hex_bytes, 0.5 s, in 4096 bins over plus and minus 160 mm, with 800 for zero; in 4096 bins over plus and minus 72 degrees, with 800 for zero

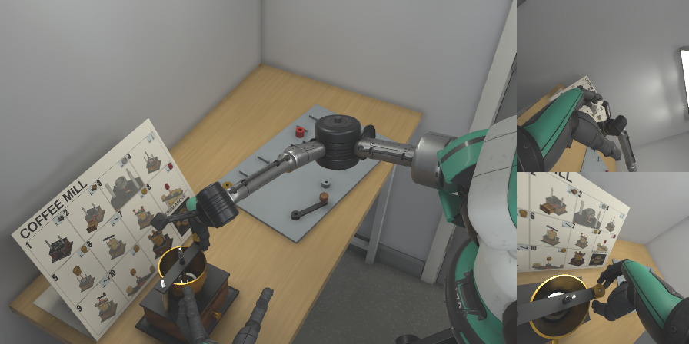R -117 907 766, 0 100 0, -33 0 95, 33, tips 16 22 124, 24 71 125, 6 70 125, -10 41 62, -22 40 56. L -44 700 478, 6 -17 98, 99 -12 -8, 96, tips 15 12 123, 21 -106 124, 4 -106 125, -13 -107 122, -28 -104 102. Base. Camera 1096, 0 69 73, 100 0 0

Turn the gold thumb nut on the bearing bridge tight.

8418007F37FC8102E6A958008008008008008008008008008018008127FA800814800800800800800800000800800800800800800800800800800800800800800800800800800
